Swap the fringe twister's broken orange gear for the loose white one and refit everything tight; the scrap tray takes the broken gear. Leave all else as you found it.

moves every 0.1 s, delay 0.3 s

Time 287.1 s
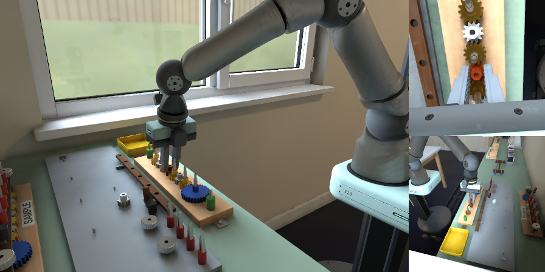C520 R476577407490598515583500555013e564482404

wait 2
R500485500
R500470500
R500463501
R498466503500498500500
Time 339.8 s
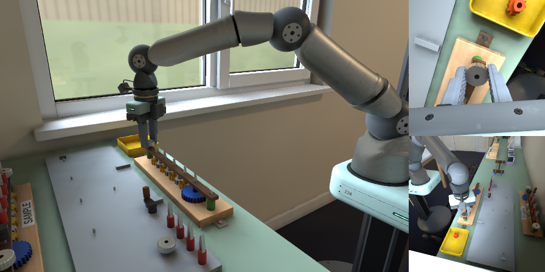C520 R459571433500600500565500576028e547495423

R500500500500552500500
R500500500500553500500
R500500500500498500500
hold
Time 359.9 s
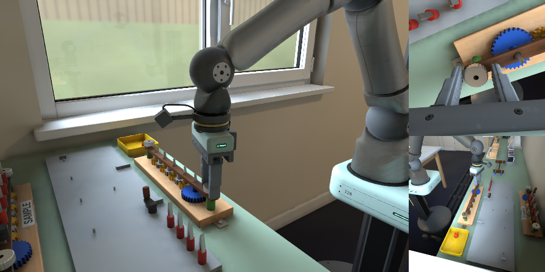C520 R501571369500600500452500588038e574473405

R500500500500445500500
R500500500500446500500
R500500500500446500500
R500500500500446500500
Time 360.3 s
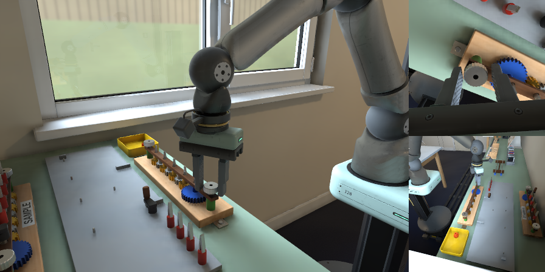C520 R501571369500600500403500523038e572474410

R500500500500446500500
R500500500500445500500
R500500500500446500500
R500500500500446500500
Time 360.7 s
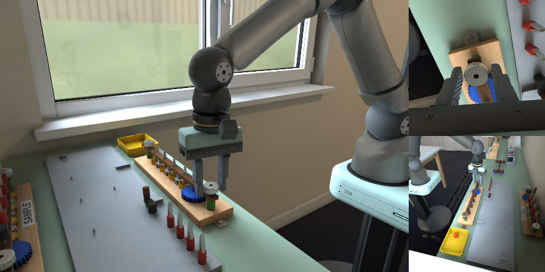C520 R501571369500600500417500444038e569475415

R500500500500449500500
R500500500499468500500
hold
R500500500500499500500
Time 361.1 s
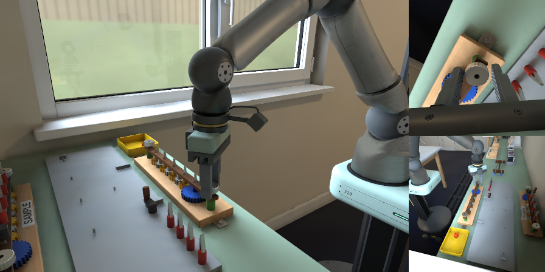C520 R501571369500600500494501400038e566476420

hold
R500500500500500500462
hold
hold
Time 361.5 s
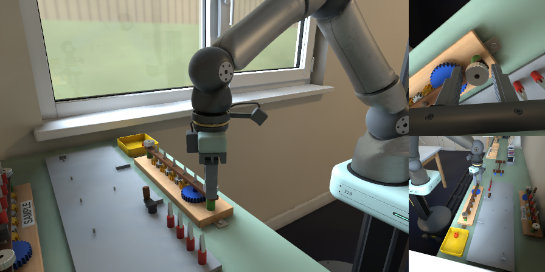C520 R501571369500600500504500400038e565476421

hold
R500501501500504500500
R500501501500524500500
R500501501500544500500
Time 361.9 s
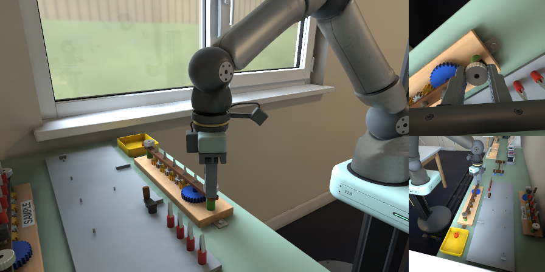C520 R501571369500600500504500400028e565476421

R500501500500553500500
R500501500500555500500
R500501500501555500500
R500501500501554499500
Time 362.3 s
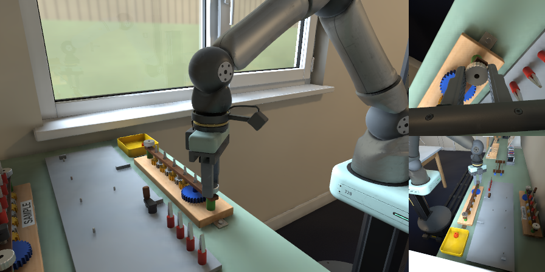C520 R501571369500600500450500413028e567475417

R500501500500554499500
R500501500500555500500
R500501500501555499500
R500501500500554499500
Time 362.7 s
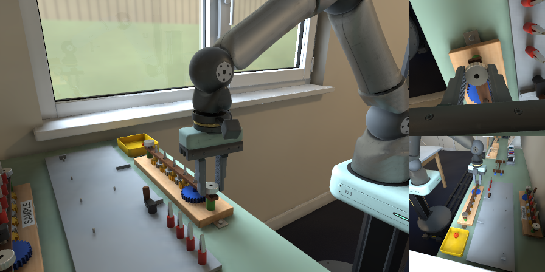C520 R501571369500600500402500478028e570474412

R499501500500554499500
R499501500500554499500
R499501500500555500500
R499501500500555500500
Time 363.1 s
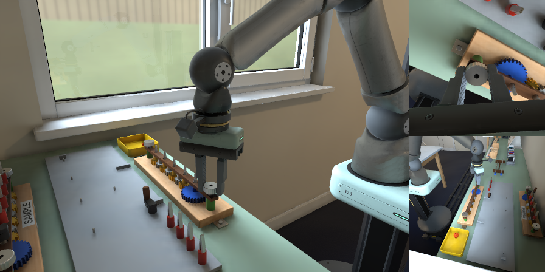C520 R501571369500600500418501558028e573474407

R499501500500554499500
R499501500500554499500
R498501500500555500500
R498501501500555500500
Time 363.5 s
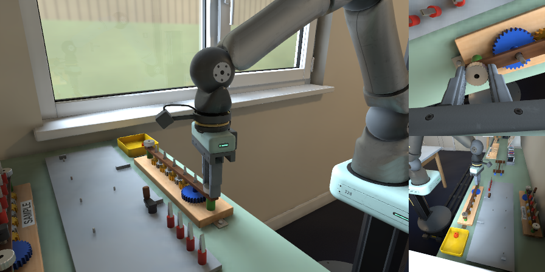C520 R501571369500600499488501599028e576474402

R498501501500554500500
R499501501501555500500
R499501501501555500500
R499501501501554500500
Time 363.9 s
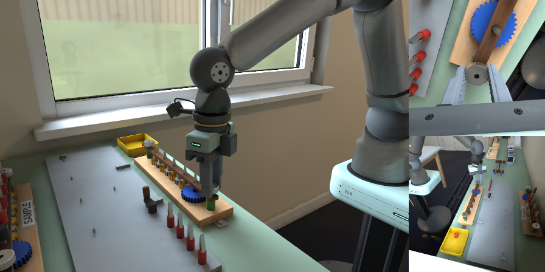C520 R501571369500600499566501575028e578474397

R499501501500554499500
R499501502500555499500
R499501502501555499500
R500501502501551499510
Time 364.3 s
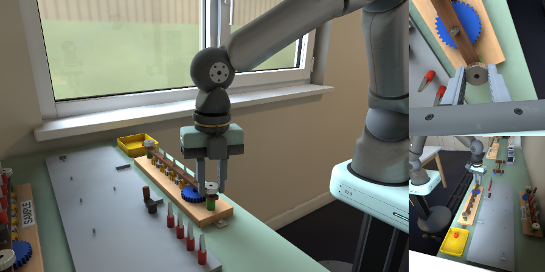C520 R501571369500600499600500502028e580475392

R500501501501531500500
R500501501500511500500
hold
R500500501500496499500
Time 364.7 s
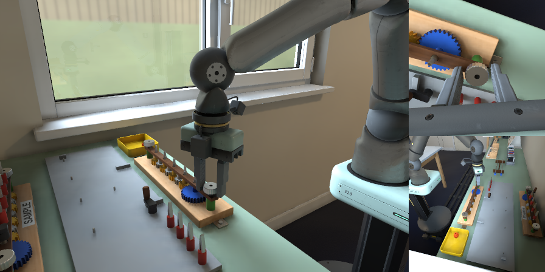C520 R501571369500600500579500438038e582477386

R500500500501476500500
R500500500500456500500
R500500499500447500500
R500500500500446500500
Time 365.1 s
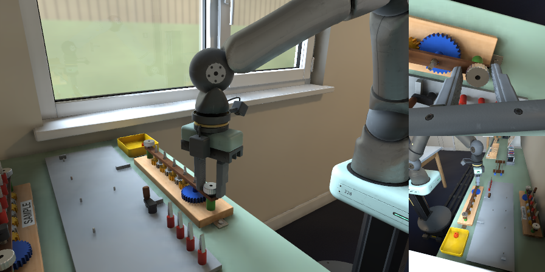C520 R501571369500600500586500450038e582477387

R500500499500446500500
R500499500499445500500
R500500500499445500500
R500500501500446500500
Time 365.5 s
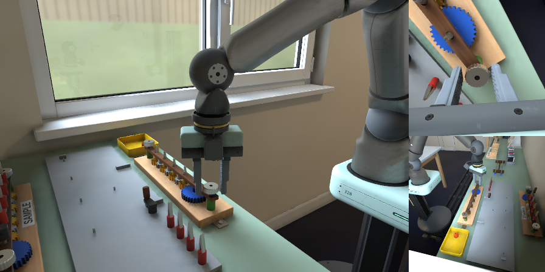C520 R501571369500600500596500529038e579475393

R500500500500446500500
R500499500500446500500
R500500500500446500500
R500500499500446500500
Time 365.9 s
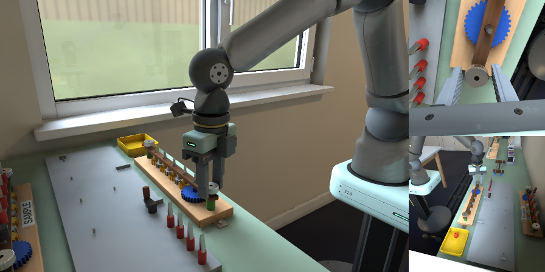C520 R501571369500600499543500590038e577474399

R500500500499445500500
R500500500499445500500
R500500500500446500500
R500500500500446500500
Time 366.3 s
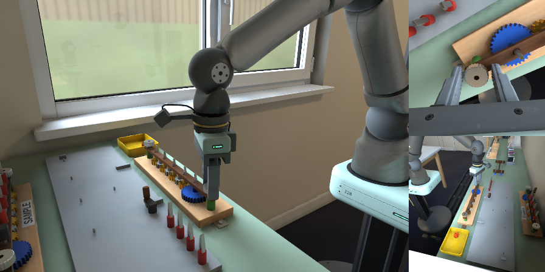C520 R501571369501600499462501592038e574474404

R500500501500446500500
R500500500500445501500
R500500500500445500500
R500500500500446500500
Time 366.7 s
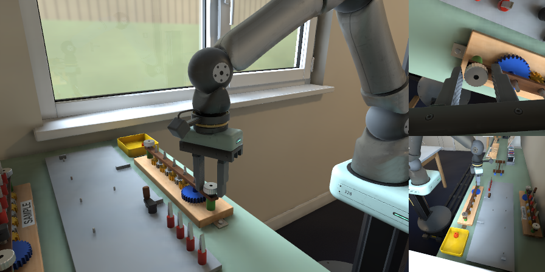C520 R501571369501600500406501534038e572474409

R500500500499446500500
R500500500499446500500
R500500500500446500500
R500500500500445501500
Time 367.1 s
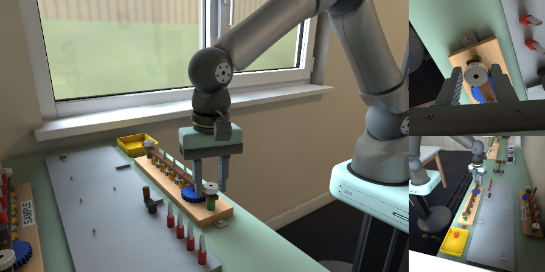C520 R501571369501600500412501453038e569474414

R500500500500445501500
R500500500500450500500
R500500500500469500500
hold
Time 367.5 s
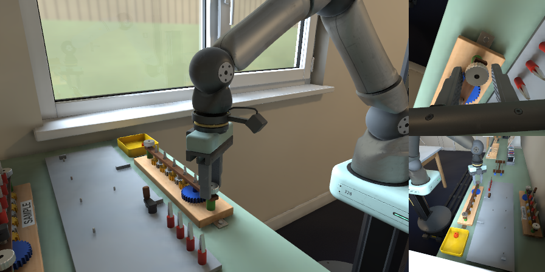C520 R501571369500600500476500403038e567476419

hold
hold
R500500500500500500462
hold
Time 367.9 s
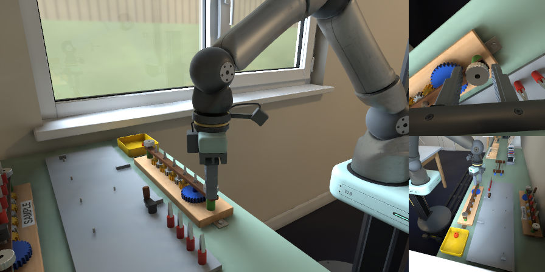C520 R501571369500600500503500400038e566476421

hold
hold
R500500501500504500500
R500500501500523500500
R500500500500544500500
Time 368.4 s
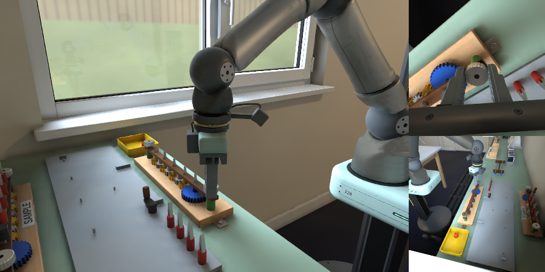C520 R501571369500600500504500400028e566476421

R500500500500553500500
R500500500499555500500
R500500500499555500500
R500500500500554500500
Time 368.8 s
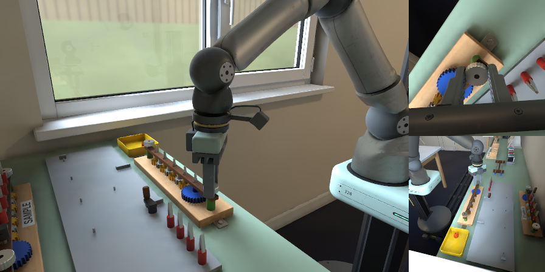C520 R501571369500600500460500408028e568475417

R499500500500554500500
R499500500500555500500
R499500500500555500500
R499500500500554500500
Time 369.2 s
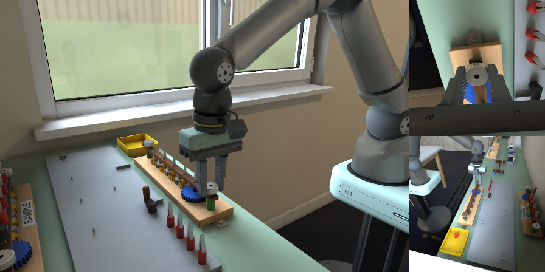C520 R501571369500600500405500468028e571474412

R499500500500554500500
R499500500500555500500
R499500500500555500500
R499500500500554500500
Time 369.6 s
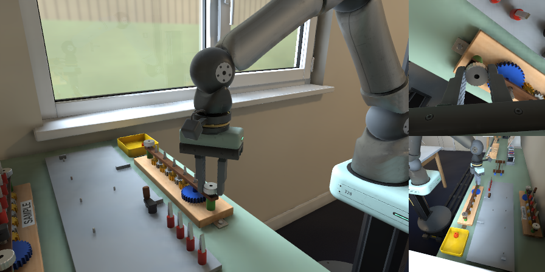C520 R501571369500600500413500549028e573473407

R499500500500554500500
R499500501500555500500
R499500501500554500500
R499500501500554500500
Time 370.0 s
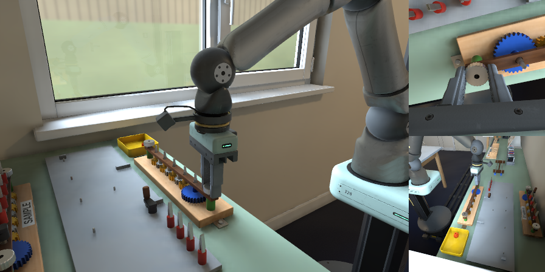C520 R501571369500600500478500598028e576474402

R499500501500555500500
R499500501500555500500
R499500501500554500500
R499500501501554500500
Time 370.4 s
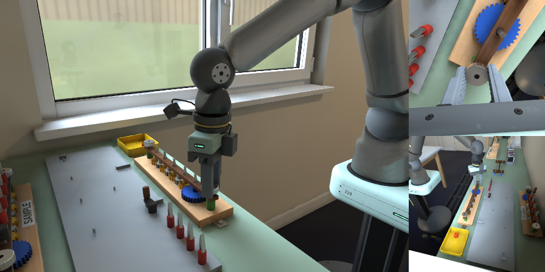C520 R501571369500600500558500582028e578474397

R499500501501555500500
R499501501501555500500
R499501501500554500500
R499501501500550500510
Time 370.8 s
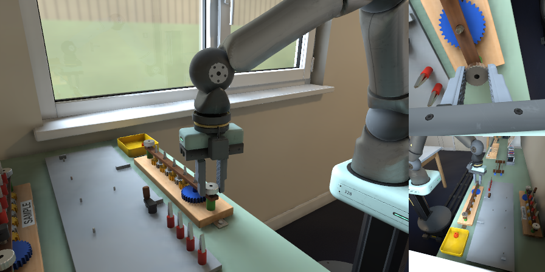C520 R501571369500600500599500512028e580476391

R500500501501532500500
hold
R500501500500501500500
R499501501500496500500
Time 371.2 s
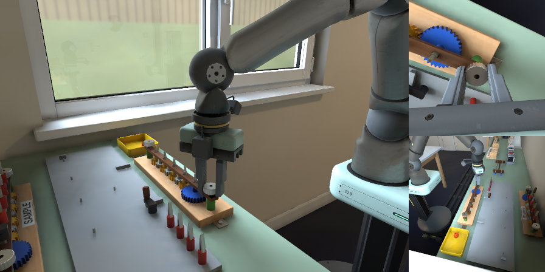C520 R501571369500600500580500440038e582477386

R500500500500477500500
R500500500500456500500
R500500500500447500500
R500500500500446500500
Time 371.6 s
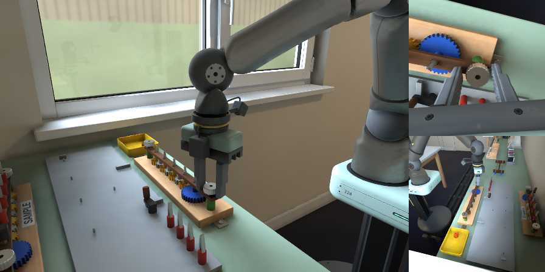C520 R501571369500600501582500443038e582477387

R500500500500445500500
R500500500500445500500
R500500500500446500500
R500500500500446500500
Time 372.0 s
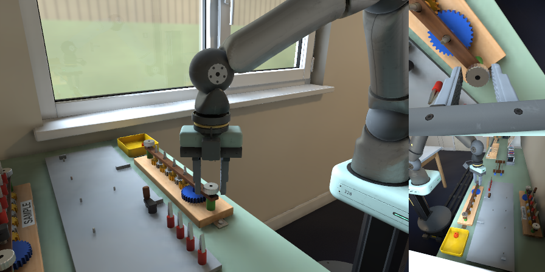C520 R501571369500600501598500519038e579475393

R500500500500446500500
R500500500500445500500
R500500500501445500500
R500500500501446500500
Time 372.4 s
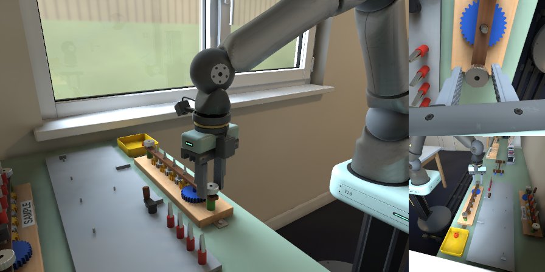C520 R501571369499600500552500585038e577474399

R500500499500446499500
R500500500500445499500
R500500500500446500500
R500500500500446500500
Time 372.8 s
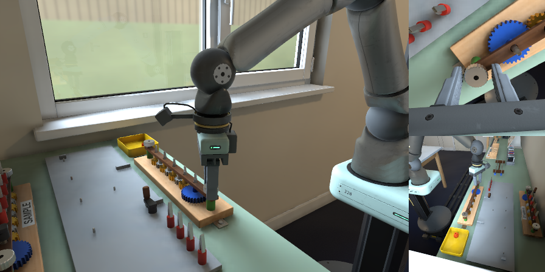C520 R501571369499600500472499596038e575474404

R500500500500446500500
R500500500500445500500
R500500500500446500500
R500500500500446500500
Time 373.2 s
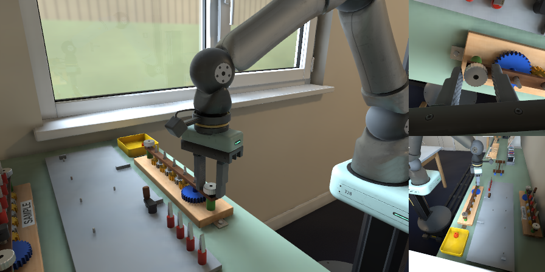C520 R501571369500600500410500543038e572474409

R500500500500446500500
R501500500500445500500
R500500500500445500500
R500500500500446500500
